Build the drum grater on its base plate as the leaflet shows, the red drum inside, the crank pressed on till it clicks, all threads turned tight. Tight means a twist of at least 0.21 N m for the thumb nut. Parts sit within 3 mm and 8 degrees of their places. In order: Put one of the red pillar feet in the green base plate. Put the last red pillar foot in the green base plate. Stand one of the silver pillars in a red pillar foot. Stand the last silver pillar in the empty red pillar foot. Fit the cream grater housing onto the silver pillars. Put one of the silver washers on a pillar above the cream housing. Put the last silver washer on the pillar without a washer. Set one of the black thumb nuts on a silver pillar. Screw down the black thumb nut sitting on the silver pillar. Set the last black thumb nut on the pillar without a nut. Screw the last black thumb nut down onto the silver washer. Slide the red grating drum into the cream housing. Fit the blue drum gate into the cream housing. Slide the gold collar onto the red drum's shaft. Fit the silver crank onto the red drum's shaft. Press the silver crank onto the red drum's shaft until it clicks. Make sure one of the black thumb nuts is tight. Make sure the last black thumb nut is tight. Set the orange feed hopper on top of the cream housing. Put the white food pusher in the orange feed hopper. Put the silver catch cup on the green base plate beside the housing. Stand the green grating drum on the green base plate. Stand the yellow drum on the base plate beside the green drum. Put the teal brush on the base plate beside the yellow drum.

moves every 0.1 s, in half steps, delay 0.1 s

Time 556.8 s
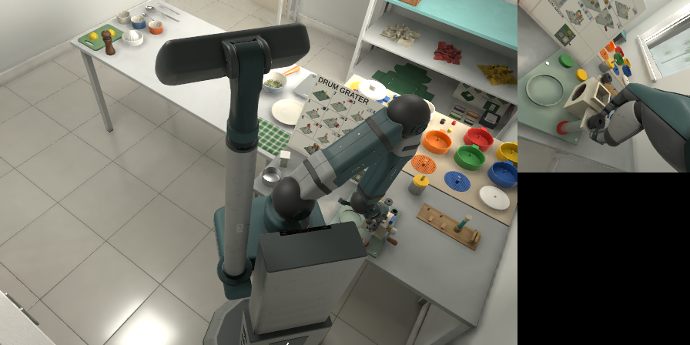C552 R617791426515597481578500563014t515525624i515565625m506543574e590651416

Rt502519495m500500497
Rt502519495i502484495m500500497
R500498500503506503500t503523493i503480493m500500497
R502498501508514507500t503526491i504477491m500500497
R503498499512518509500t504530489i505473489m500500497
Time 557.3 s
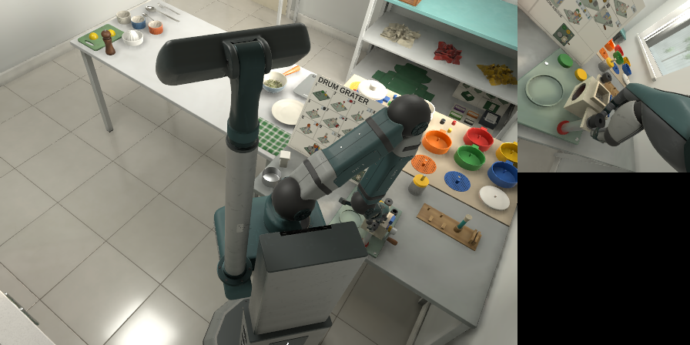C552 R617791426513597482580500561012t514527624i516564625m507544569e590651415

R503498499512520507500t505533487i505470487m500500497
R502500501512520507500t506536485i505467484m500500497
R501498498512520507500t507537484m500500497
R501498496512520507500t509535486i506470486m500500497
R501500498511518506500t510533487i505472487m500501498
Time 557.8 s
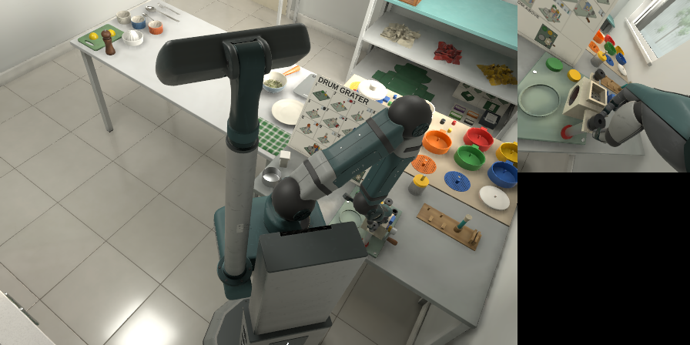C552 R617791426505600491589500546010t511528624i516563625m507544565e590650414

R501500498509514505500t510531488i504473488
R501500496508514503500t511530489i504475490m500501499
R501498496508514503500t512528490i503476490
R501500498508512503500
R500500500508512503500t512529489i502475489
